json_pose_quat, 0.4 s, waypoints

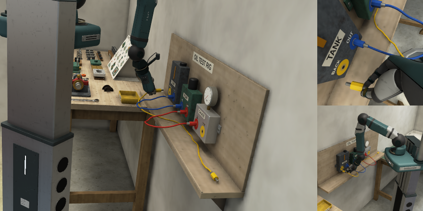R 459 -212 84, 84 6 -54, -46 -46 -76, 0, tips 14 35 125, 17 55 126, 6 44 63. Base. Camera -1061 -933 584, 86 39 -32, 45 -88 13
{"arm": {"position": [0.459, -0.212, 0.084], "rotation": [0.271, -0.757, 0.445, -0.395], "gripper": 0.000, "thumb": [0.014, 0.035, 0.125], "index": [0.017, 0.055, 0.126], "middle": [0.006, 0.044, 0.063]}, "base": [0.000, 0.000, 0.000]}

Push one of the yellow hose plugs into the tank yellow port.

{"arm": {"position": [0.445, -0.226, 0.087], "rotation": [0.266, -0.702, 0.529, -0.395], "thumb": [0.016, 0.046, 0.121], "index": [0.017, 0.045, 0.123], "middle": [0.006, 0.045, 0.062]}}
